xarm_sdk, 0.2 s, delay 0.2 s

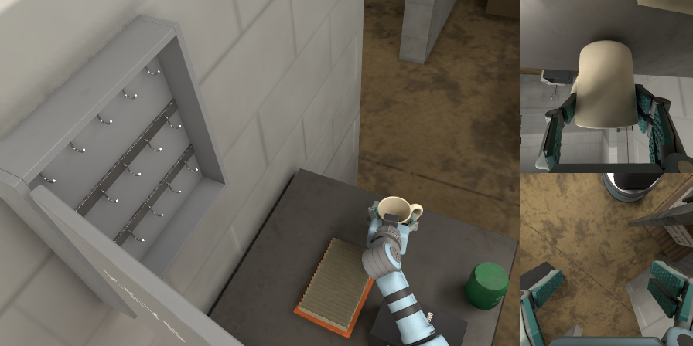R 553 -211 1003, 0 0 -100, 0 100 0, 120. L 565 292 964, 69 -50 -52, 58 81 -1, 77. Camera 8 651 1951, 63 -7 -77, -27 -95 -14
right.set_servo_cartesian([553.5, -211.3, 1003.4, -180.0, -0.1, -180.0])
right.set_gripper_position(850)
left.set_servo_cartesian([565.1, 292.0, 963.5, -179.4, 58.5, 144.9])
left.set_gripper_position(547)

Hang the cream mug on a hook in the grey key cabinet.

right.set_servo_cartesian([552.7, -211.5, 1003.8, -180.0, -0.1, -180.0])
left.set_servo_cartesian([562.5, 318.1, 1030.0, -179.6, 58.7, 144.6])
left.set_gripper_position(478)
